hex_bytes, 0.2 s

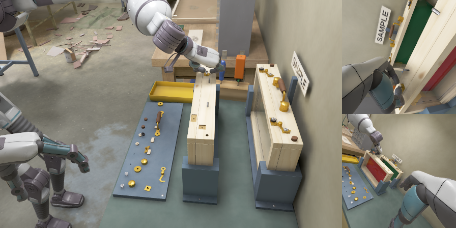R -281 437 360, 27 96 11, 90 -29 33, 119, tips 21 -14 152, 30 130 154, 6 130 155. L 110 523 929, 13 79 60, -98 2 18, 3, tips 24 -41 134, 27 -76 136, 9 -54 92. Base. Camera 783, -4 62 79, 100 6 0

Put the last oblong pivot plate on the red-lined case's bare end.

8008008008008008000008008008008008008008008008007E07FE7D3800800800F8B800800800800800800800800800800800800
